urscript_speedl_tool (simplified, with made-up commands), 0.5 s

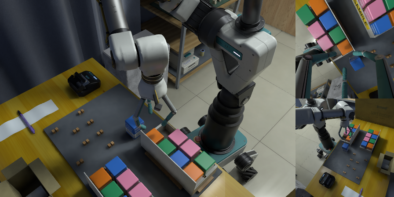R 13 683 502, 1 100 1, -94 1 34, 62, tips 0 -37 199, 33 18 199, -33 19 200. Base. Camera 822, 0 75 66, 100 1 0

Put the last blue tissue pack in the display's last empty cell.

speedl(in_tool([-0.007, 0.090, 0.015, -0.02, 0.01, 0.70]), a=5)
rq_move(165)
set_thumb([0.000, 0.000, 0.000])
set_index([0.000, 0.000, 0.000])
set_middle([0.000, 0.000, 0.000])
set_base([0.000, 0.000, 0.000])
